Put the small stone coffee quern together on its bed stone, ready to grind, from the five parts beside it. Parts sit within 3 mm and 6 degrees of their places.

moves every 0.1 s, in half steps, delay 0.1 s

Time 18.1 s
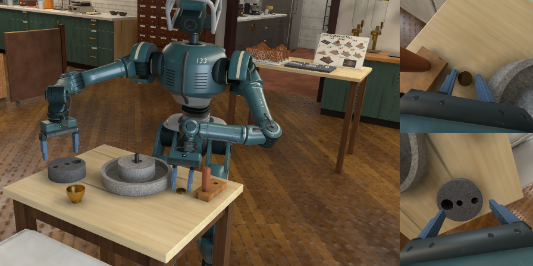C520 R384648587500600500429500430102e375601661 L491667567492588453401500516038e568627612

L500500500500500500467
hold
hold
R500510500 L500490500
R498526501500506500500 L501470502
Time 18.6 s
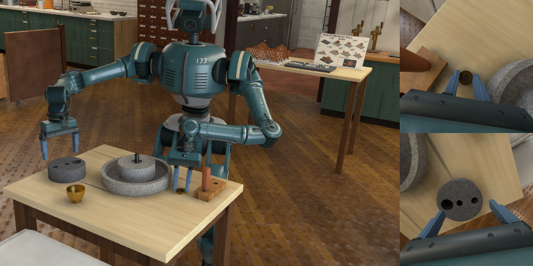C520 R384648587500600500429500430102e375601661 L491667567492588453401500516030e568627612

R497540499500508500500 L496448501500502500500
R497546499500508500500 L489430504500504500500
R499546498498506501500 L474422511500510500500
R500544500 L460420518499520498500
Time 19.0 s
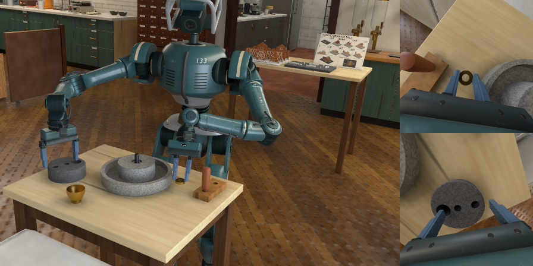C520 R384658587500600500425500434102e376604662 L489654568491588453402500519030e566623609

R500536500 L437426526499530498500
R500532500 L417438535500538500500
R500526500500500500500 L401454543500546500500
R501520502 L390468549500552500500
